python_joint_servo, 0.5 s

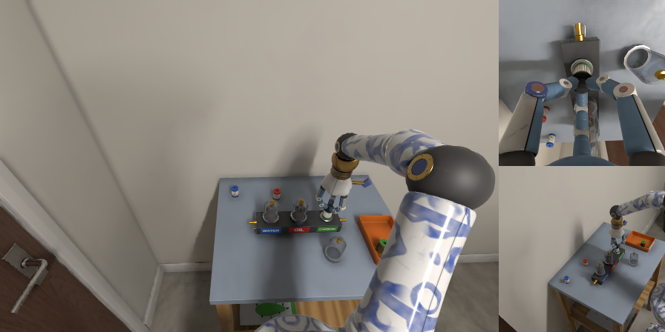R joints 39 40 33 91 -25 56 -143, 545 -141 111, 1 0 -100, -82 57 0, 10, tips 0 -13 145, 11 8 145, -10 6 145. Torso joints 577. Base. Camera 21 150 750, 76 -2 -65, -3 -100 0
arm.servo_j([0.686, 0.704, 0.583, 1.594, -0.443, 0.976, -2.495])
arm.gripper.move(0.010)
arm.move_thumb(0.000, -0.013, 0.145)
arm.move_index(0.011, 0.008, 0.145)
arm.move_middle(-0.010, 0.006, 0.145)
torso.move(0.577)
base.move(0.000, 0.000, 0.000)

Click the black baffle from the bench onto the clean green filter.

arm.servo_j([0.693, 0.698, 0.587, 1.594, -0.435, 0.988, -2.500])
arm.gripper.move(0.032)
arm.move_thumb(0.000, 0.015, 0.126)
arm.move_index(-0.024, -0.014, 0.112)
arm.move_middle(0.025, -0.015, 0.111)
torso.move(0.576)
